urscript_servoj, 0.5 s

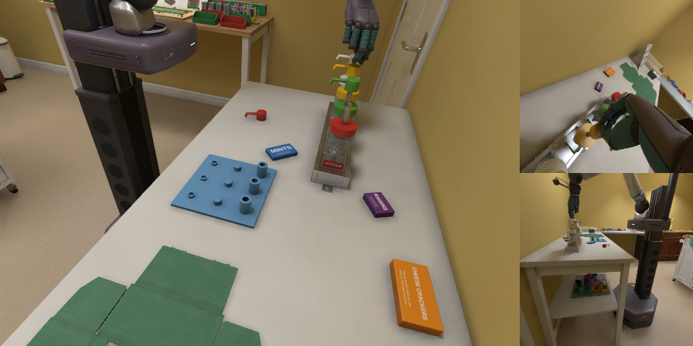R joints -17 42 3 76 -43 69 110, 626 74 1085, 0 0 -100, 31 -95 0, 0, tips 16 44 121, 23 56 124, 6 53 123, -10 41 64, -22 40 57. Torso joints 780. Base. Camera 586 -705 1289, -18 76 -63, 96 29 7
servoj([-0.2934, 0.7322, 0.0584, 1.3254, -0.7433, 1.2098, 1.9142])
rq_move(255)
set_thumb([0.016, 0.044, 0.121])
set_index([0.023, 0.056, 0.124])
set_middle([0.006, 0.053, 0.123])
set_ring([-0.010, 0.041, 0.064])
set_little([-0.022, 0.040, 0.057])
set_torso([0.780])
set_base([0.000, 0.000, 0.0000])

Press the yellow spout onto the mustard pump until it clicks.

servoj([-0.2943, 0.7431, 0.0569, 1.3418, -0.7501, 1.1892, 1.9334])
set_thumb([0.018, 0.063, 0.113])
set_index([0.022, 0.046, 0.120])
set_middle([0.005, 0.044, 0.119])
set_ring([-0.010, 0.041, 0.062])
set_little([-0.021, 0.039, 0.056])
